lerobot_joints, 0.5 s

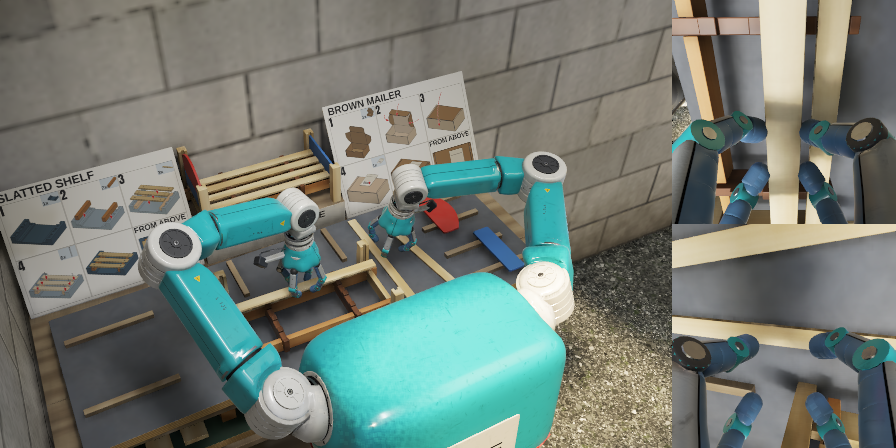R joints 86 60 -68 115 84 -84 -60, 468 -179 98, 25 6 -97, -69 72 -13, 50, tips 0 -31 123, 31 0 123, 0 32 123, -32 0 123. L joints 116 45 -92 107 -65 75 122, 400 77 140, 0 -1 -100, 74 68 -1, 33, tips 0 23 122, 24 0 123, 0 -23 123, -23 0 123. Torso joints 349. Base. Camera -638 501 1293, 68 -33 -66, -45 -89 -2
{"right_j1.pos": 86.1, "right_j2.pos": 59.5, "right_j3.pos": -68.2, "right_j4.pos": 115.0, "right_j5.pos": 84.1, "right_j6.pos": -83.7, "right_j7.pos": -60.1, "right_grip.pos": 39, "right_thumb_x.pos": 0.0, "right_thumb_y.pos": -31.4, "right_thumb_z.pos": 122.8, "right_index_x.pos": 31.4, "right_index_y.pos": 0.0, "right_index_z.pos": 123.2, "right_middle_x.pos": 0.0, "right_middle_y.pos": 31.6, "right_middle_z.pos": 123.0, "right_ring_x.pos": -31.6, "right_ring_y.pos": 0.0, "right_ring_z.pos": 123.1, "left_j1.pos": 116.1, "left_j2.pos": 45.3, "left_j3.pos": -91.6, "left_j4.pos": 106.8, "left_j5.pos": -65.2, "left_j6.pos": 75.3, "left_j7.pos": 122.4, "left_grip.pos": 26, "left_thumb_x.pos": 0.0, "left_thumb_y.pos": 22.9, "left_thumb_z.pos": 122.2, "left_index_x.pos": 23.6, "left_index_y.pos": 0.0, "left_index_z.pos": 122.6, "left_middle_x.pos": 0.0, "left_middle_y.pos": -23.4, "left_middle_z.pos": 122.7, "left_ring_x.pos": -23.0, "left_ring_y.pos": 0.0, "left_ring_z.pos": 123.4, "t1.pos": 349.3, "forward.pos": 0.0, "left.pos": 0.0, "turn_left.pos": 0.0}

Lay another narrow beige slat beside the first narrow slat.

{"right_j1.pos": 84.1, "right_j2.pos": 49.5, "right_j3.pos": -71.8, "right_j4.pos": 96.1, "right_j5.pos": 91.2, "right_j6.pos": -87.9, "right_j7.pos": -71.4, "right_grip.pos": 39, "right_thumb_x.pos": 0.0, "right_thumb_y.pos": -31.6, "right_thumb_z.pos": 122.9, "right_index_x.pos": 32.2, "right_index_y.pos": 0.0, "right_index_z.pos": 123.5, "right_middle_x.pos": 0.0, "right_middle_y.pos": 31.2, "right_middle_z.pos": 122.6, "right_ring_x.pos": -31.4, "right_ring_y.pos": 0.0, "right_ring_z.pos": 123.2, "left_j1.pos": 116.1, "left_j2.pos": 45.3, "left_j3.pos": -91.6, "left_j4.pos": 106.8, "left_j5.pos": -65.2, "left_j6.pos": 75.3, "left_j7.pos": 122.4, "left_grip.pos": 14, "left_thumb_x.pos": 0.0, "left_thumb_y.pos": 21.1, "left_thumb_z.pos": 122.2, "left_index_x.pos": 22.0, "left_index_y.pos": 0.0, "left_index_z.pos": 121.4, "left_middle_x.pos": 0.0, "left_middle_y.pos": -20.4, "left_middle_z.pos": 122.7, "left_ring_x.pos": -20.0, "left_ring_y.pos": 0.0, "left_ring_z.pos": 122.4, "t1.pos": 349.2, "forward.pos": 0.0, "left.pos": 0.0, "turn_left.pos": 0.0}
